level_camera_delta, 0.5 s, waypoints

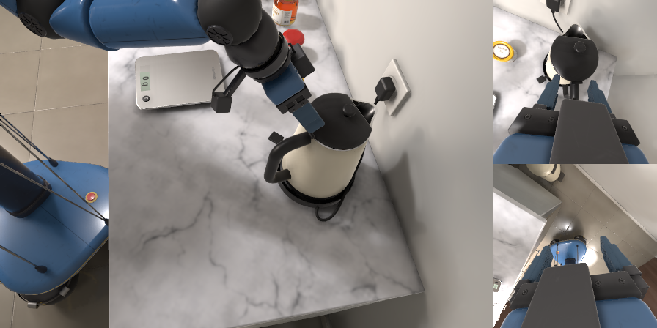R -306 501 -125, 0 100 0, -57 0 -82, 94. L 114 476 336, 56 83 -3, 25 -20 -95, 56. Camera 1645, 3 90 44, 100 -3 0

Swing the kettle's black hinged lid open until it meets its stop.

R500500500 L550484514527506481494
